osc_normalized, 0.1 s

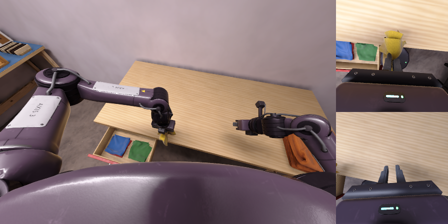R 381 -373 1035, 46 0 -89, 0 -100 0, 20. L 373 15 975, 9 -5 -99, -24 -97 3, 4. Base. Head 0 58. Camera 123 -2 1576, 53 0 -85, 0 -100 0

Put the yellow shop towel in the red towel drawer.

[0.000, 0.000, 0.000, 0.000, 0.000, 0.000, 0.64, -0.086, 0.017, -0.019, -0.020, -0.007, -0.004, 1.00, 0.000, 0.000, 0.000, 0.000, 0.000]
